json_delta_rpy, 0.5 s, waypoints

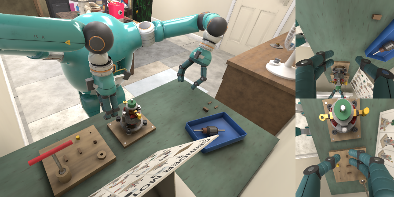R 476 -146 142, 1 -1 -100, 100 3 1, 18, tips 0 -19 145, 12 17 147, -12 16 146. L 467 222 131, 5 -42 -91, 99 12 0, 49, tips 0 34 146, 12 -33 147, -12 -33 147. Base. Camera 854 -263 526, -62 45 -65, 54 84 7

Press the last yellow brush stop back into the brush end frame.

{"right": {"position": {"x": -29.0, "y": -72.4, "z": -42.0}, "rotation": {"roll": 0.5, "pitch": -0.9, "yaw": -60.2}, "thumb": {"thumb_x": 0.0, "thumb_y": 0.0, "thumb_z": -0.1}, "index": {"index_x": 0.0, "index_y": -0.1, "index_z": 0.0}, "middle": {"middle_x": 0.0, "middle_y": 0.1, "middle_z": -0.1}}, "left": {"position": {"x": 0.0, "y": 0.0, "z": -0.1}, "rotation": {"roll": 0.1, "pitch": 0.0, "yaw": 0.0}, "grip": 0.40, "thumb": {"thumb_x": 0.0, "thumb_y": 0.0, "thumb_z": 0.1}, "index": {"index_x": 0.0, "index_y": -0.9, "index_z": 0.0}, "middle": {"middle_x": 0.0, "middle_y": -0.2, "middle_z": 0.0}}, "base": {"forward": 0.1, "left": 0.0, "turn_left": 0.0}}
